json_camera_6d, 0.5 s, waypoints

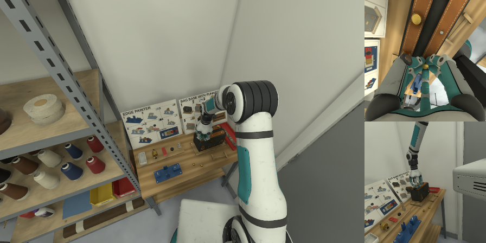R 136 99 954, 0 67 75, -13 74 -66, 14, tips 0 -15 145, 14 -4 146, 9 12 146, -9 13 145, -14 -4 146. Base. Camera 953, 0 -67 -75
{"arm": {"position": [0.136, 0.099, 0.954], "rotation": [0.991, 0.100, -0.090, -0.135, 0.740, -0.660], "gripper": 0.014, "thumb": [0.000, -0.015, 0.145], "index": [0.014, -0.004, 0.146], "middle": [0.009, 0.012, 0.146], "ring": [-0.009, 0.013, 0.145], "little": [-0.014, -0.004, 0.146]}, "base": [0.000, 0.000, 0.000]}

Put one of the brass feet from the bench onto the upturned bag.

{"arm": {"position": [0.136, 0.105, 0.960], "rotation": [0.991, 0.100, -0.090, -0.135, 0.740, -0.659], "gripper": 0.000, "thumb": [0.000, -0.013, 0.144], "index": [0.007, -0.003, 0.143], "middle": [0.007, 0.009, 0.144], "ring": [-0.006, 0.009, 0.143], "little": [-0.006, -0.003, 0.142]}, "base": [0.000, 0.000, 0.000]}
